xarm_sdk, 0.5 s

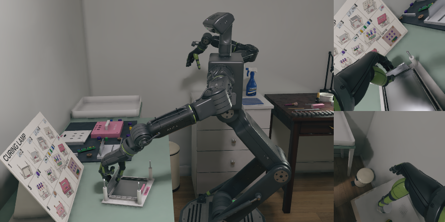R 220 -565 259, 2 -1 -100, 74 -67 2, 96, tips 15 -12 123, 21 106 124, 4 106 125, -13 107 122, -28 104 102. L 426 631 52, 8 -1 -100, -100 1 -8, 17, tips 15 -31 124, 24 -63 125, 6 -62 125, -10 -41 62, -22 -40 56. Base. Camera 52 1650 661, 15 -94 -31, -99 -15 -2
right.set_servo_cartesian([219.8, -564.6, 258.7, 178.8, -0.3, 48.2])
right.set_gripper_position(850)
right.move_thumb(15.0, -12.1, 123.1)
right.move_index(21.1, 105.7, 124.2)
right.move_middle(4.0, 106.3, 125.3)
right.move_ring(-12.5, 106.7, 121.6)
right.move_little(-28.2, 104.4, 102.2)
left.set_servo_cartesian([426.3, 631.3, 52.4, -175.2, -0.5, -90.7])
left.set_gripper_position(151)
left.move_thumb(15.0, -30.9, 124.4)
left.move_index(23.7, -63.3, 125.3)
left.move_middle(6.0, -62.5, 125.0)
left.move_ring(-10.4, -40.9, 61.8)
left.move_little(-21.7, -39.6, 56.0)
base.move(0.0, 0.0, 0.0)

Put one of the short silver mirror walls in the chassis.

right.set_servo_cartesian([219.8, -564.5, 258.7, 178.8, -0.3, 48.1])
right.move_thumb(14.9, -12.0, 123.1)
right.move_index(21.1, 105.6, 124.3)
right.move_ring(-12.6, 106.7, 121.6)
left.set_servo_cartesian([426.0, 631.0, 108.6, -178.7, 0.2, -90.7])
left.set_gripper_position(138)
left.move_thumb(15.1, -31.4, 124.5)
left.move_index(23.5, -62.7, 125.6)
left.move_middle(6.0, -63.0, 125.1)
left.move_ring(-10.4, -40.8, 65.1)
left.move_little(-21.8, -39.8, 58.2)
base.move(-0.1, -0.1, 0.0)
